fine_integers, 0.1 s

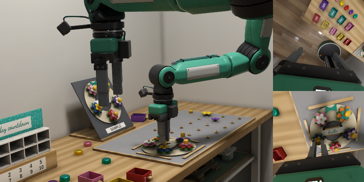R 424 -132 64, 0 0 -100, -42 -91 0, 16. L 467 363 310, 0 0 -100, 0 -100 0, 110. Base. Camera 236 1246 483, 19 -96 -18, -98 -19 -4
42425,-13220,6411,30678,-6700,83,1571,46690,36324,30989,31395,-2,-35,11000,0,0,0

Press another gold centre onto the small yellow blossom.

42366,-13302,5848,30684,-6700,84,0,46691,36319,30992,31406,-1,-17,11000,6,11,1
